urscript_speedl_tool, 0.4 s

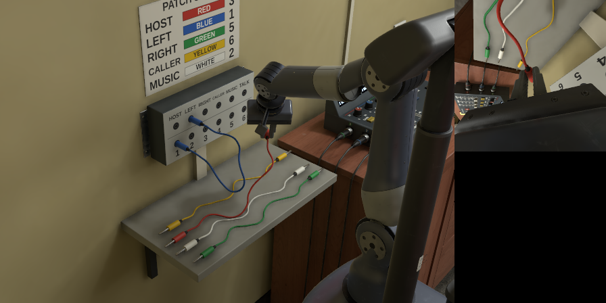R 104 786 1339, 0 89 45, -100 0 0, 12. Camera 953, 0 53 85, 100 0 0

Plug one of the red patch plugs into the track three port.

speedl(in_tool([0.008, 0.135, -0.209, -0.51, -0.01, -1.03]), a=5)
rq_move(255)
